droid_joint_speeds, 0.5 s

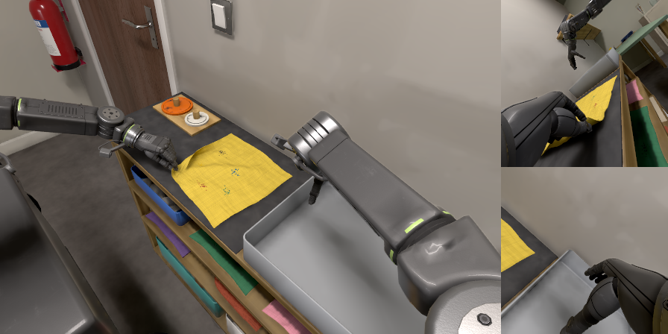R joints 117 38 -110 107 -106 68 -106, 557 -113 962, 0 0 -100, 100 0 0, 81, tips 13 -10 103, 18 89 104, 3 90 105, -11 90 102, -24 88 86. L joints 15 90 -39 111 159 -35 -94, 426 285 828, 23 -42 -88, -42 78 -47, 0, tips 13 -41 104, 13 -53 105, 5 -37 54, -9 -36 47, -18 -35 42. Torso joints 602. Base. Camera 154 -286 1402, 52 50 -69, 71 -71 1

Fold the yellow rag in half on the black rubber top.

[0.00, -0.02, 0.00, 0.00, 0.00, 0.00, 0.02, 0.00, 0.000, 0.000, 0.000, 0.000, 0.000, 0.000, 0.000, 0.000, 0.000, 0.000, 0.000, 0.000, 0.000, 0.000, 0.000, 0.00, 0.02, 0.00, 0.01, 0.02, 0.01, -0.02, 1.00, 0.000, 0.000, 0.000, 0.000, 0.000, 0.000, 0.000, 0.000, 0.000, 0.000, 0.000, 0.000, 0.000, 0.000, 0.000, 0.000, 0.000, 0.000, 0.000]
